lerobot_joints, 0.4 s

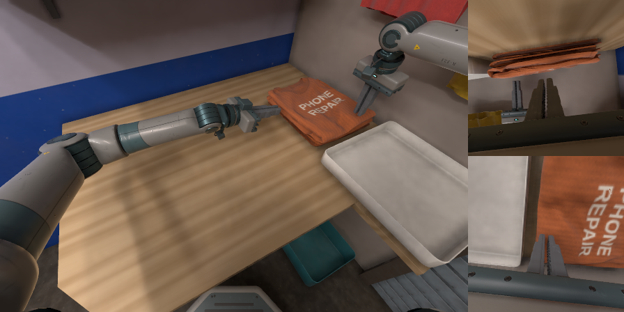R joints 96 51 -97 84 -97 86 -85, 703 -433 904, 13 -13 -98, 87 48 5, 6. L joints 65 24 -79 96 38 -20 29, 708 -144 902, 47 -84 -26, 87 49 1, 5. Torso joints 625. Base. Head 0 50. Camera 133 -2 1345, 64 0 -77, 0 -100 0
{"right_j1.pos": 96.2, "right_j2.pos": 51.1, "right_j3.pos": -96.7, "right_j4.pos": 84.1, "right_j5.pos": -96.6, "right_j6.pos": 86.0, "right_j7.pos": -85.5, "right_grip.pos": 5, "left_j1.pos": 64.5, "left_j2.pos": 23.5, "left_j3.pos": -79.5, "left_j4.pos": 96.3, "left_j5.pos": 38.2, "left_j6.pos": -19.5, "left_j7.pos": 29.1, "left_grip.pos": 4, "t1.pos": 625.0, "forward.pos": 0.0, "left.pos": 0.0, "turn_left.pos": 0.0, "pan.pos": 0.0, "tilt.pos": 50.0}

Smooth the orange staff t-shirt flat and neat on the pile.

{"right_j1.pos": 96.2, "right_j2.pos": 51.0, "right_j3.pos": -96.8, "right_j4.pos": 83.0, "right_j5.pos": -97.0, "right_j6.pos": 85.9, "right_j7.pos": -86.3, "right_grip.pos": 6, "left_j1.pos": 64.5, "left_j2.pos": 23.5, "left_j3.pos": -79.5, "left_j4.pos": 96.3, "left_j5.pos": 38.2, "left_j6.pos": -19.5, "left_j7.pos": 29.1, "left_grip.pos": 6, "t1.pos": 625.1, "forward.pos": -0.1, "left.pos": 0.1, "turn_left.pos": 0.0, "pan.pos": 0.0, "tilt.pos": 50.0}
